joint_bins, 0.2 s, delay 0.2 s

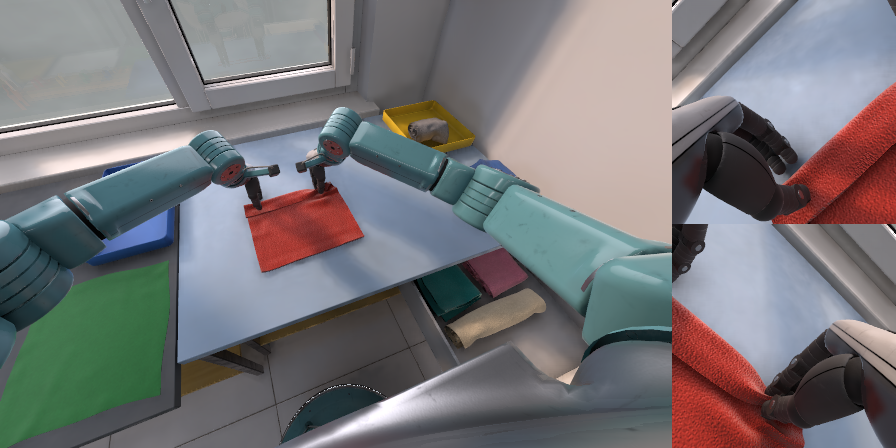R joints 71 25 -58 81 39 -74 43, 653 -142 730, -12 4 -99, 99 6 -12, 0, tips 15 37 126, 21 52 126, 5 52 126. L joints 90 10 -90 66 52 -63 63, 660 23 728, -13 -5 -99, -99 4 12, 23, tips 15 -28 124, 21 -66 126, 4 -66 125. Torso joints 164. Base. Head -20 54. Camera 202 -25 1205, 55 -20 -81, -34 -94 0

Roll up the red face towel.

128 128 128 128 128 128 128 0 128 128 128 128 128 128 128 128 128 128 129 128 130 127 127 129 22 128 126 128 128 132 128 128 131 128 128 128 128 128 128 128
